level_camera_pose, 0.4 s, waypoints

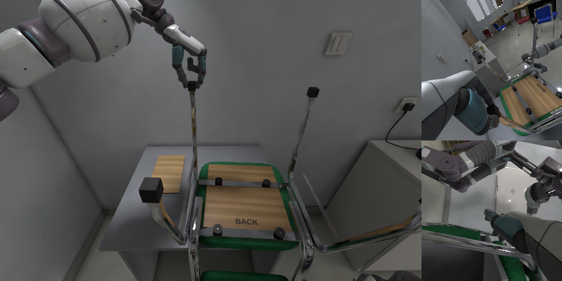R 320 701 213, -69 37 62, -72 -33 -61, 0, tips 83 118 98, 33 101 130, 7 105 137. L -64 186 599, 0 100 0, -100 0 2, 8, tips 22 -38 153, 24 -77 155, 9 -56 78. Base. Head 0 35. Camera 1397, 0 58 81, 100 0 0
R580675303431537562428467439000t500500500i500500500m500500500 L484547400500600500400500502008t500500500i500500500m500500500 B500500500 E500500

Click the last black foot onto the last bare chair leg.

Rt501500500 L484549400501600500400501502000t506472490i504527489
